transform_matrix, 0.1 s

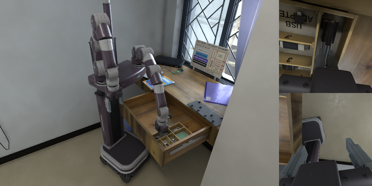R 256 -277 1065, 1 0 -100, 0 -100 0, 94. L 470 -61 774, -1 0 -100, -94 33 1, 8. Base. Camera 918 -827 1696, -55 64 -54, 77 64 -1
right matrix: 1.000 0.001 0.008 0.256 0.001 -1.000 -0.003 -0.277 0.008 0.003 -1.000 1.065; gripper: 0.094
left matrix: -0.333 -0.943 -0.007 0.470 -0.943 0.333 0.005 -0.061 -0.002 0.008 -1.000 0.774; gripper: 0.008
base: 0.000 0.000 0.000

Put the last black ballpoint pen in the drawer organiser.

right matrix: 1.000 0.001 0.008 0.256 0.001 -1.000 -0.005 -0.277 0.008 0.005 -1.000 1.065
left matrix: -0.342 -0.940 -0.008 0.469 -0.940 0.341 0.006 -0.060 -0.003 0.009 -1.000 0.773; gripper: 0.023
